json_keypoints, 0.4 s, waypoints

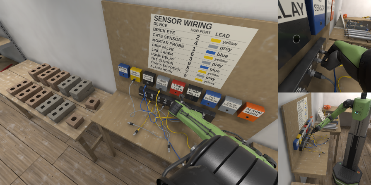R 300 -585 939, 25 -47 -85, -87 -50 2, 1, tips 16 38 124, 15 61 126, 7 45 63, -11 44 55. Base. Head -34 46. Camera 116 -46 1625, 58 -39 -72, -56 -83 0
{"arm": {"points": [270.5, -528.9, 1041.0, 309.1, -580.4, 939.2, 291.3, -590.6, 939.7], "thumb": [15.8, 37.6, 123.5], "index": [15.4, 61.3, 126.1], "middle": [6.7, 45.1, 62.8], "ring": [-10.6, 43.7, 55.1]}, "base": [0.0, 0.0, 0.000], "head": [-0.599, 0.800]}

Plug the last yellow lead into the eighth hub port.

{"arm": {"points": [271.5, -528.8, 1040.6, 313.8, -578.4, 938.8, 289.1, -592.6, 939.4], "thumb": [15.6, 30.6, 123.6], "index": [14.6, 66.8, 125.9], "middle": [6.7, 45.1, 63.9], "ring": [-10.5, 42.8, 56.6]}}
